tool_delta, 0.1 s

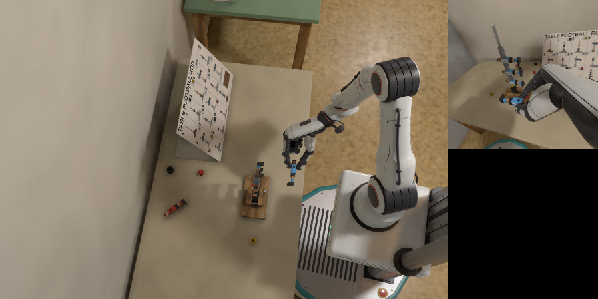R 196 1570 546, -13 74 -66, -98 -1 18, 4, tips 21 47 176, 23 81 178, 9 64 90, -14 60 80, -31 59 72. Base. Camera 1759, -4 93 36, 100 4 0

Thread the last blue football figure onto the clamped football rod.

R538482506520502479497t502517495i503484494m500500500r500500500l501500500 B500500500
